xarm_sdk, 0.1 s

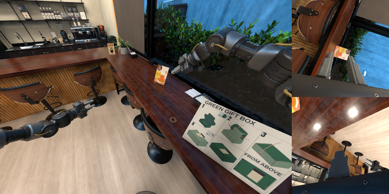R 739 -184 360, 38 55 -74, -90 5 -42, 0. L 676 410 133, 88 -43 -20, 21 -2 98, 30. Base. Head 0 40. Camera 137 0 651, 76 0 -64, 0 -100 0
right.set_servo_cartesian([738.6, -183.6, 360.4, -150.3, 31.3, -76.9])
right.set_gripper_position(0)
left.set_servo_cartesian([675.9, 409.5, 132.6, 101.4, 4.3, 64.5])
left.set_gripper_position(232)
base.move(0.0, 0.0, 0.0)
head.move(0.0, 40.1)

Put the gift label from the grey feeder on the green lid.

right.set_servo_cartesian([737.1, -183.5, 361.3, -150.2, 31.3, -76.8])
right.set_gripper_position(1)
left.set_servo_cartesian([674.4, 409.7, 133.4, 101.3, 4.2, 64.6])
base.move(30.7, 0.0, 0.0)
